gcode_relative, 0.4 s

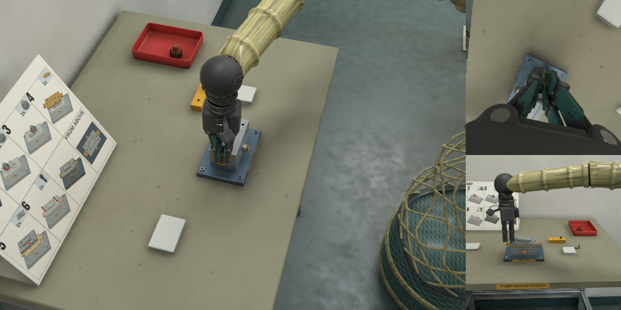R 878 142 96, -1 -1 -100, 98 -19 0, 9. Camera 931 1039 1132, -6 -65 -76, -100 8 0

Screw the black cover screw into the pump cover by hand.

G91 G1 X13.0 Y-11.0 Z0.0 A0.2 B-0.3 C-48.4 S0.4
